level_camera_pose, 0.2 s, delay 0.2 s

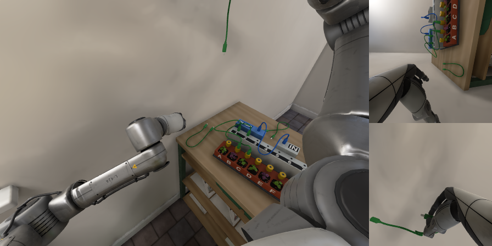R 83 -15 535, 48 50 72, -84 0 55, 0, tips 18 39 122, 19 61 123, 7 48 68, -11 46 60. L -58 433 462, -26 64 72, -93 5 -37, 74, tips 9 10 133, 16 -113 134, 7 -47 81, -11 -44 71. Base. Head -28 42. Camera 607, 0 67 74, 100 0 0
R521496384548550572416500555000t500500500i500500500m500500500r500500500 L486608366474564572407505463074t500500500i500500500m500500500r500500500 B500500500 E500500

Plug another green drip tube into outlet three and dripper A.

Rt500513494i502488494 Li500501500 B498503488 E501500
